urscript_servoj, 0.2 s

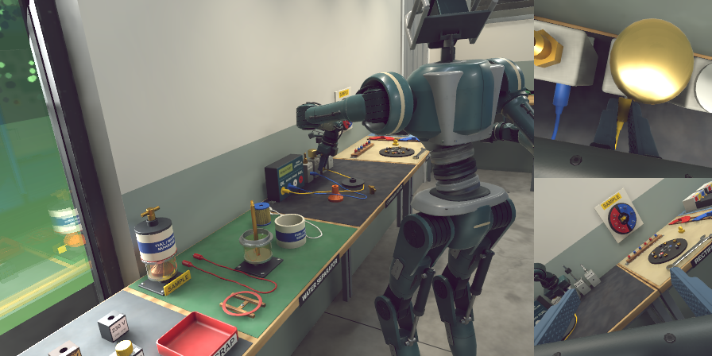R joints -50 -1 46 139 110 -46 126, 278 -342 188, 96 26 -7, 22 -91 -34, 110. L joints 80 20 -101 70 -115 73 -88, 593 148 48, 27 19 -94, 57 -82 0, 14. Torso joints 464. Base. Camera -924 919 567, 90 -30 -31, -34 -93 -10
servoj([-0.8658, -0.0112, 0.8098, 2.4294, 1.9133, -0.7997, 2.1913]) # right
rq_move(0) # right
servoj([1.3910, 0.3565, -1.7577, 1.2187, -1.9989, 1.2749, -1.5397]) # left
rq_move(224) # left
set_torso([0.464])
set_base([0.000, 0.000, 0.0000])

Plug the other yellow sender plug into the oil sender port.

servoj([-0.8641, -0.0067, 0.8049, 2.4307, 1.9044, -0.7940, 2.1985]) # right
servoj([1.3876, 0.3456, -1.7568, 1.1676, -1.9967, 1.2610, -1.5760]) # left
rq_move(254) # left
set_base([0.000, 0.000, 0.0002])
